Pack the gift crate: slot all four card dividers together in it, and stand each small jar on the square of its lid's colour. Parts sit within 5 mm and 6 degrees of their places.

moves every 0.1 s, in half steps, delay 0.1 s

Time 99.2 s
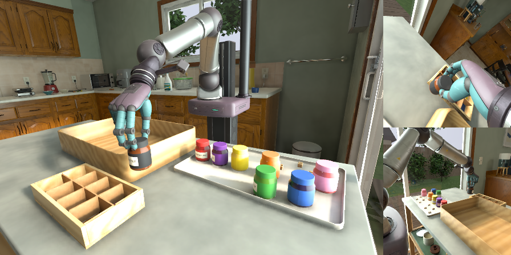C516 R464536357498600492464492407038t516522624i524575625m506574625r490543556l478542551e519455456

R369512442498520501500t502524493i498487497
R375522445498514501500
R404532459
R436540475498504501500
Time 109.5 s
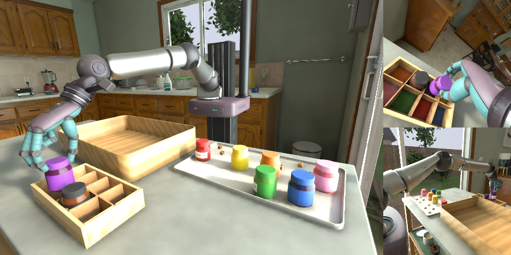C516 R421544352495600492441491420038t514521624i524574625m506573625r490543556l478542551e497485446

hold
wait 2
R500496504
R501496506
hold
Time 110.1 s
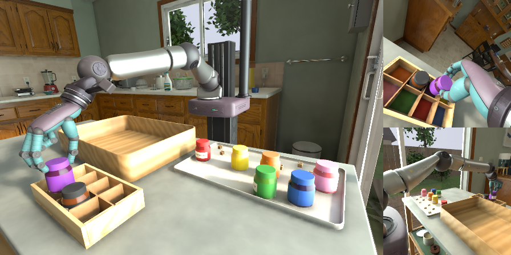C516 R421544352495600492441490420038t514521624i524574625m506573625r490543556l478542551e497484446

hold
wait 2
R499504503
R499512503
R499526503502502499500t503523494i499488497m499490497
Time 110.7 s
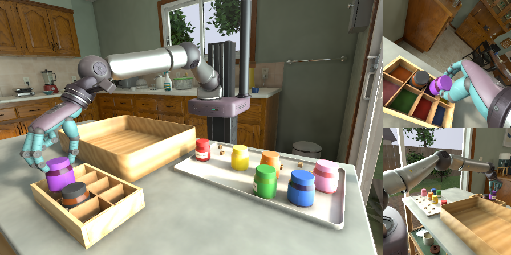C516 R422544352495600492441490420038t514521624i524574625m506573625r490543556l478542551e497484446

R499538503
R499544503
R499546503502500499500
R500540504
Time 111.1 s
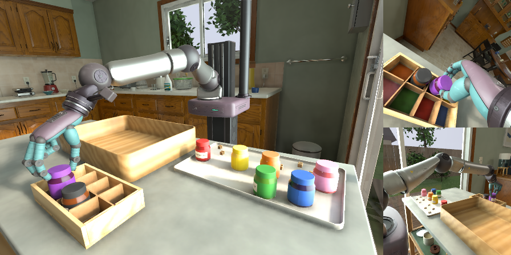C516 R421551352495600493440491420038t515521624i524574625m506573625r490543556l478542551e497488445

R500530504t502524494i498487498m500489497
R500516504
hold
hold
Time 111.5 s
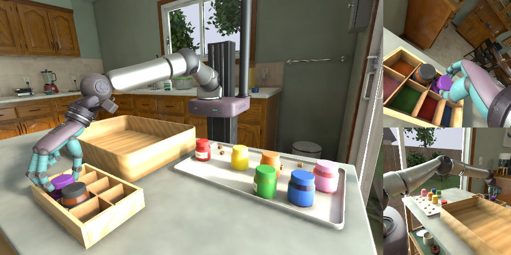C516 R421556352496600494440492420038t515521624i524574625m506573625r490543556l478542551e496490445

R499500503t501518496i499490498m500492498
R499498503t500506499i500497499m500497499
Rt500499500i500501500m500501500
R499494503t500497500i500503500m500503500
R500480504t500495500i500505500m500505500
R506462506t500492500i500508500m500509500r500498504l500498504
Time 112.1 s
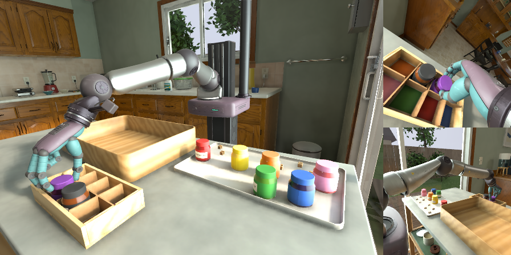C516 R421556352496600494440492420043t515518624i524576626m506575625r490543556l478542551e496490445

R533446513i500505500m500505500r500499503l500499503
R564440523500498500500t500497500r500498507l501498506e574426501
R600448532501496502500r500499504e604406507
R622462542501494502500r500500504l500500503e614400517
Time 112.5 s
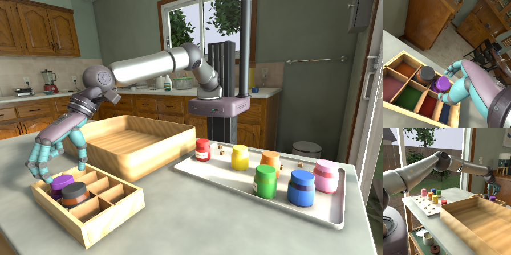C516 R427548354496600493441492420055t515512624i524582626m506582625r490541561l478540555e506479445

R636478546500492500500r500500502l500500502e609402529
R640488550500490500500i500499500r500500502l500500502e603410537
R642494549500488500500e592418543
R642498549502488499500r500500502e586426547
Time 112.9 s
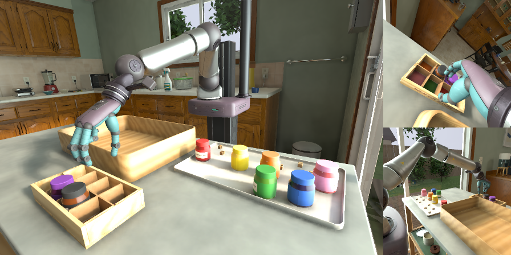C516 R449544361495600493445491417055t515512624i524582626m506581625r490541564l478539558e523463451

R642498549502488499500r500499501l501500501e580434550
R642498549502488499500r500499501e577440552
R642498549500488500500e574446556
R641498547500488500500e573454557
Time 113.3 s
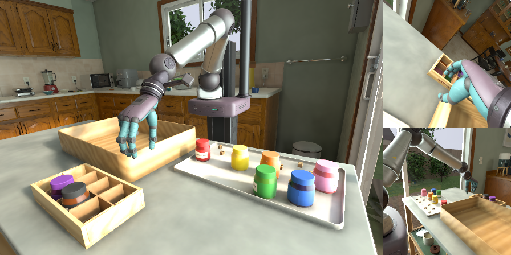C516 R469544367496600493449491414054t515512624i524581626m506581625r490540566l479539559e533454457

R639500548500488500500e573460557
R639500548500488500500
R640500550500488500500
R642500549500488500500
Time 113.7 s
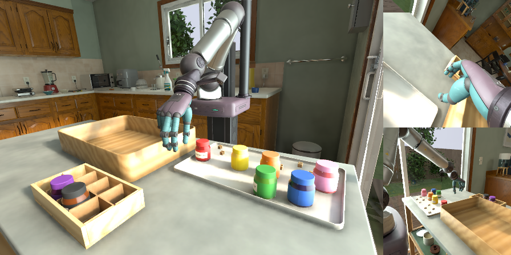C516 R495544376496600492456491411054t515512624i524581626m506581625r490540566l479539560e548445469

R641500547502488499500
R641504547502490499500
R636510546500492500500
R625520543
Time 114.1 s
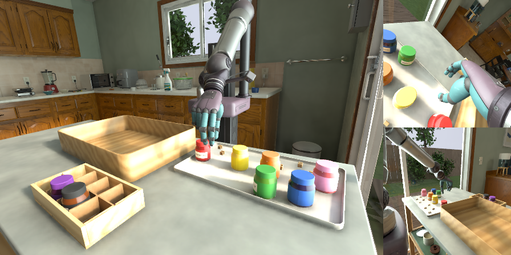C516 R515544382496600492461491408054t515512624i524581626m506581625r490540566l479539560e557443477

R594528533500496500500
R561534522
R529526513
hold
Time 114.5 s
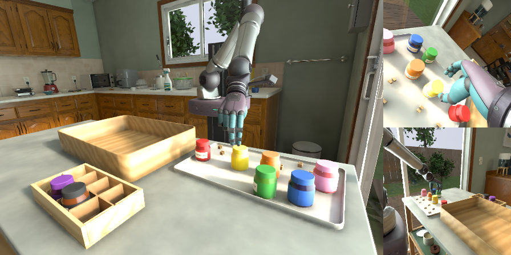C516 R533548388496600492464491407054t515512624i524581626m506581625r490540566l479539560e569446483

R504504502
hold
hold
hold
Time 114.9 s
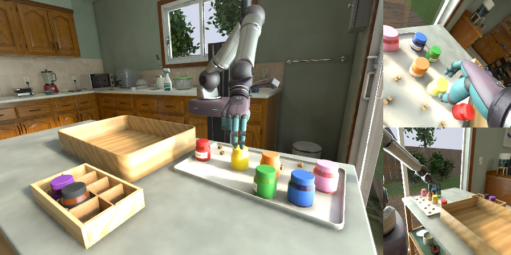C516 R534551388497600492464491407054t515512624i524581626m506581625r490540566l479539560e569446483

hold
hold
R498498501
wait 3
R498512501
R497524502t500506500i500494500m500494500
R497532502t500503500i500498500m500499500
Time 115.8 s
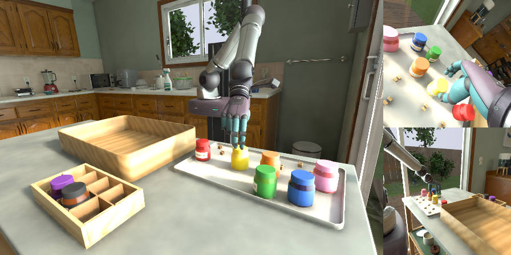C516 R534551388497600492464491407054t515512624i524581626m506581625r490540566l479539560e569446483

R499532503t501515498i499493499m500493499r500500498l500500498
R499522503t500504500i500495500m500495500r500500501l500499500
Rt500499500m500496500r500500501
Rt500503500i500498500m500499500r500500501l500500501
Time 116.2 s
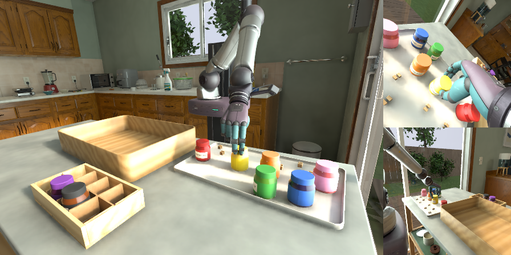C516 R534556388497600492464491407041t515520624i524576625m506575625r490540565l479539559e567447479

R499500503t502520496i499493498m500494498r500500498l500501498
R498484501t503534490i499487497m500487496r500500497l501500497
R496464500t504535488i498484496m500485495r500500497l501501497
R487430498t503535487i498481495m500482494r500500497l501501497e523492535
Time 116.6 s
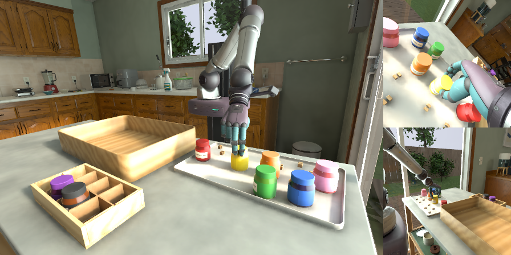C516 R534556388497600492464492407037t515523624i524575625m506575625r490540564l479539557e567447480

R473404497497502499500t503534488i498480495r500500497e518484543
R449390493499504498500t503532489i498481496r500500497l500500498e501478534
R422392485t503530490i498483496m500484495r500500497l500500498
R394412481500506500500t503527491i498485497m500486496l500500498
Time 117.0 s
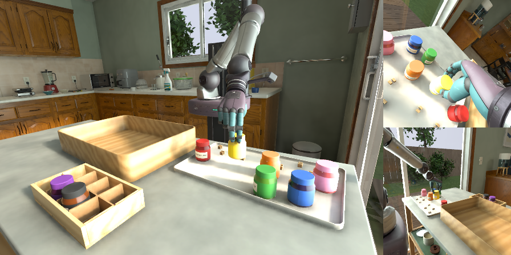C516 R529541387497600492463491408037t515522624i524574625m506574625r490540561l479540554e568444485

R375434476500508500500t503524493i498487497m500489497r500501497l500501498
R363460476500510500500t502521494i498489498l500501498
R359476473500510500500t502520495i498490498m500490498
R357488473498510501500t502519496m500491498r500501499l500501499
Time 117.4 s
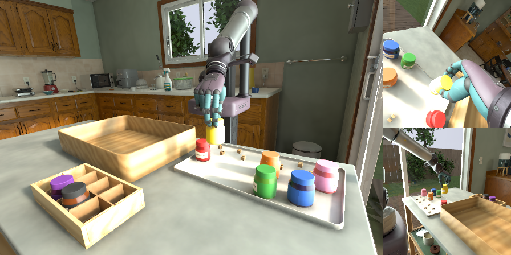C516 R509531382497600492459492409038t515522624i524574625m506574625r490541557l478541552e557441480

R357492473498510501500l500501499e425516439
R355496474498510501500t502520495r499501499e427522438
R355496474498510501500r499501499
R355496474500510500500
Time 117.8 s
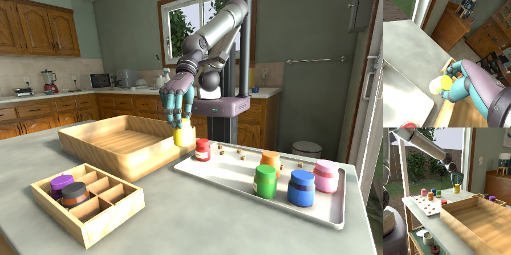C516 R486531377496600492454491412038t515521624i524574625m506574625r490542557l478542551e544444470

R355498474500510500500t503522494i498489498m500490497r500501499
R355498474500510500500t503524494i498488498m500489497
R357498473498510501500
R355496474498510501500t502524493e413556446
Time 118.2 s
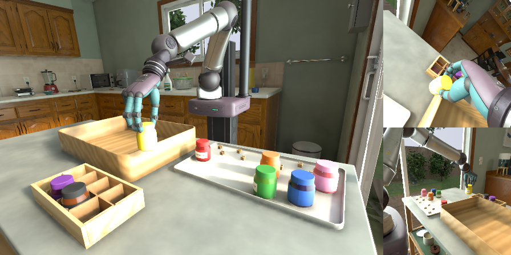C516 R462531373496600493449492414038t516522624i524574625m506574625r490543556l478542551e531450460

R357496473498510501500e410564449
R355498474497510499500e405572452
R357502473497510499500t502523494
R355510474498508501500
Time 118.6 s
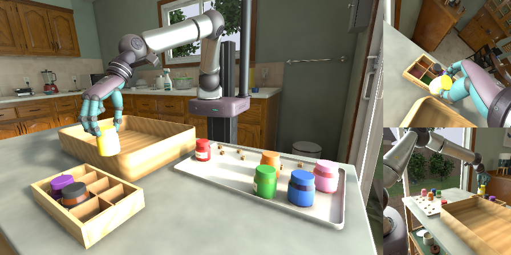C516 R439531368495600493444492417038t516522624i524575625m506574625r490543556l478542551e516461452

R359520473498506501500
R371538478498506501500t501521494
R389554481i499488498m500490497
R424560489i499489498
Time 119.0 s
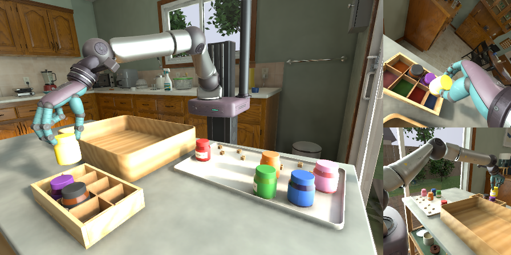C516 R416535363495600493441492420038t516522624i524574625m506574625r490543556l478542551e496477449

R457556493
R483536498
hold
hold
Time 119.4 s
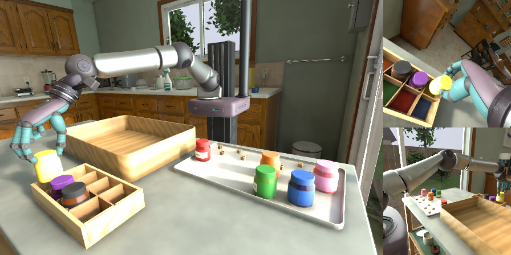C516 R409544361495600493441491420038t516522624i524574626m506574625r490543556l478542551e490484449

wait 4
R502498503
hold
hold
hold
